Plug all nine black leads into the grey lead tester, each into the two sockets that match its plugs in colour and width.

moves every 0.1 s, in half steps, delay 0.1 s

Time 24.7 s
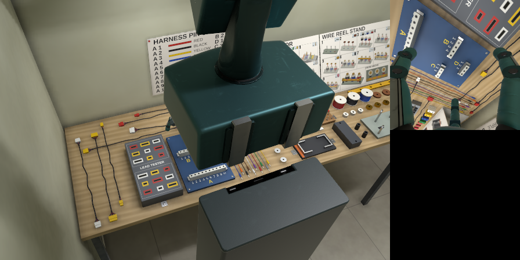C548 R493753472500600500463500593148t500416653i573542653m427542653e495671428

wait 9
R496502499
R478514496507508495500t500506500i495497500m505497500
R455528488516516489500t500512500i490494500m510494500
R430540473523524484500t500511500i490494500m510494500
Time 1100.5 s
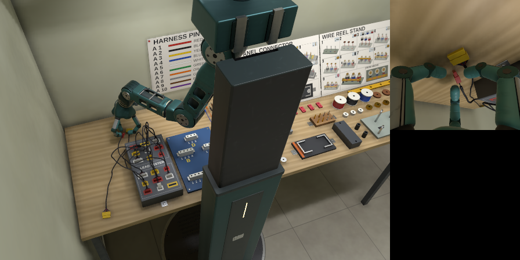C548 R422785495490594466555477420035t500474637i523513636m477513636e493721465

hold
R500488500
R500476500502498500500
R499470494516498499500
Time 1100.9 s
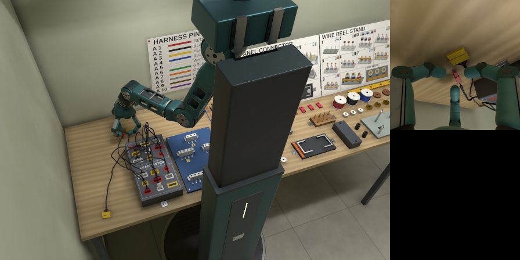C548 R422784495490594466555477420036t500474637i523513636m477513636e493721465

R499470486531496496500
R497474481538496495500
R497480483537496497500
R499488486535496496500
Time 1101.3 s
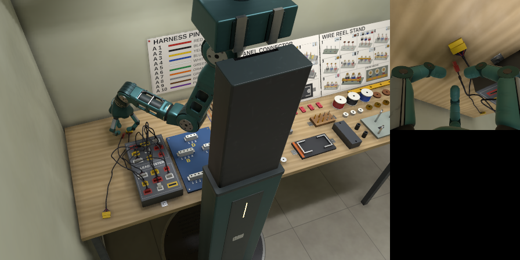C548 R421777493492599485557492418036t500474637i523513636m477513636e496723460

R498492487533496496500
R498498491521498498500
R498500498
hold
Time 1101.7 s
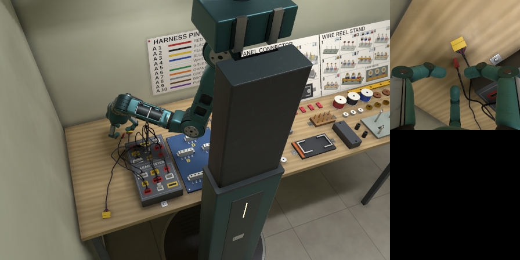C548 R421775491495600507559509420036t500474637i523513636m477513636e498724455

hold
R500498500
R500490500e500490500
R500476500e500476500
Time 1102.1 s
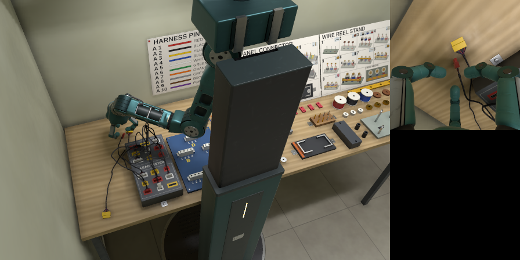C548 R421776491495600507559509420036t500474637i523513636m477513636e498724455

R500466500e500466500
R500470500e500468500
R500482500e500480500
hold
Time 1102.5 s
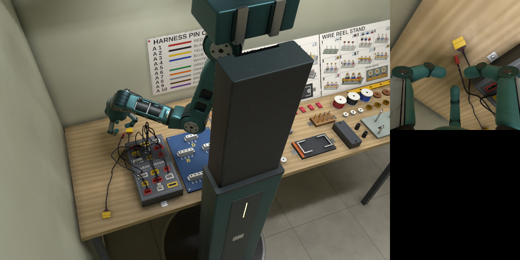C548 R421769491495600507559509420036t500474637i523513636m477513636e498717455

R500500500
hold
hold
R498514502501510494500t500503500i497499501m503498501
